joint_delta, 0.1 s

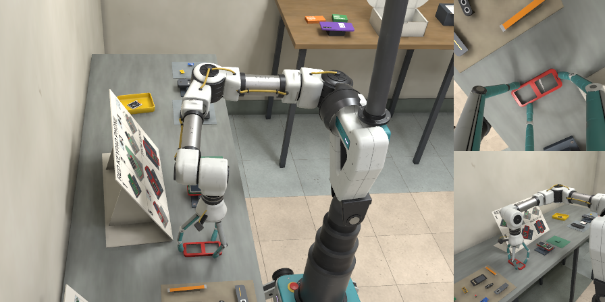R joints 98 11 -98 91 -87 83 -38, 460 110 12, 0 0 -100, 47 -89 0, 82, tips 0 -31 200, 67 39 199, -29 18 200. Torso joints 294. Camera 666 1150 1266, -17 -75 -64, -98 16 7

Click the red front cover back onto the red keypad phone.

R507501506501507507500485t500510498i490493502m509492498
